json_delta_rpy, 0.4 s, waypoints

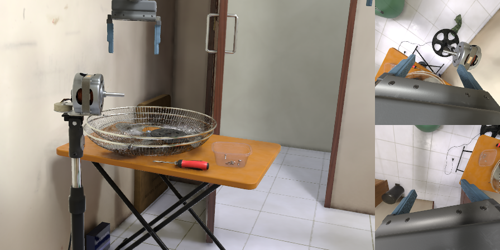R 641 4 1150, 0 0 -100, 0 100 0, 110. L 417 787 997, -11 0 -99, 2 100 -1, 105. Camera -742 747 1093, 97 -9 -25, -8 -100 4

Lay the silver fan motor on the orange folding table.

{"right": {"position": {"x": 0.2, "y": 0.5, "z": 0.2}}, "left": {"position": {"x": 20.9, "y": 118.7, "z": -13.3}, "rotation": {"roll": 0.4, "pitch": 3.6, "yaw": -0.9}, "grip": 0.93}}
